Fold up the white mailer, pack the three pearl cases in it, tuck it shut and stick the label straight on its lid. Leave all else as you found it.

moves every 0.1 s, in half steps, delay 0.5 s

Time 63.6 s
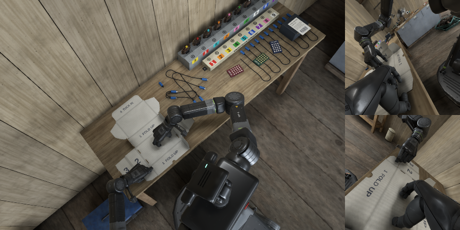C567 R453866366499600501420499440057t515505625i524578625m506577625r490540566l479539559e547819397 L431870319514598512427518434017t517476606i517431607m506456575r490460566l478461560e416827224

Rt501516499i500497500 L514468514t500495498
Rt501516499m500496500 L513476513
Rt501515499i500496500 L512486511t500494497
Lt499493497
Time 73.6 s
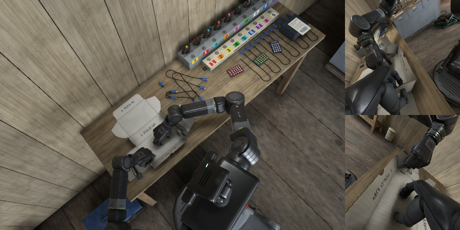C567 R454866367499600501420500441044t515517624i524576625m506577625r490540566l479539559e547819397 L436860335509599490428500431000t518465606i520451606m506453566r490458556l478459551e411819247

Rt503506500 L488520514474500477500
L493514511484500487500
Rm500500501
hold
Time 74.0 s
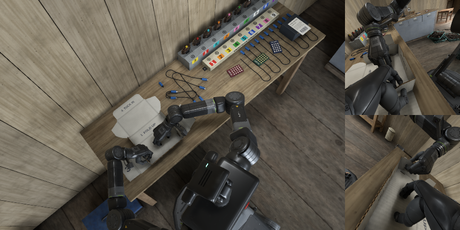C567 R454866367499600501420500441044t515517624i523576625m506577625r490540566l479539559e547819397 L433862337527591470427499431000t519465607i520451606m506453565r490457556l478458550e414818261

hold
Ri500497500 L501506504t500488493i502509494
L502506506t500501500i500501500m500499500
L502504506i500499500m500500499
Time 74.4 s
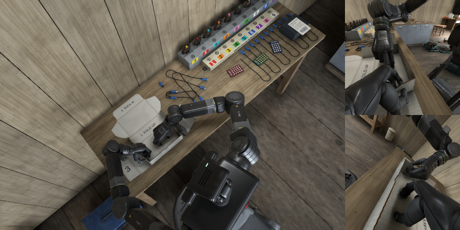C567 R454866367499600501420500441044t515517624i524576625m506577625r490540566l479539559e547819398 L432864339539582457427498431000t520465607i520451606m506453565r490457556l478458550e419816274

L502500506t500501500i500498501m500501500
L503496503t500502500i500497501m500501500
L500490503503500503500t499502499i499497500
Rt502506500i500498500 L487468506513498513500t498507500i498488501m500502503r500502504l500502503
Rm500499500 L473444509524496524500t497512500i498483501m500501503r500501503l500501503e461478449
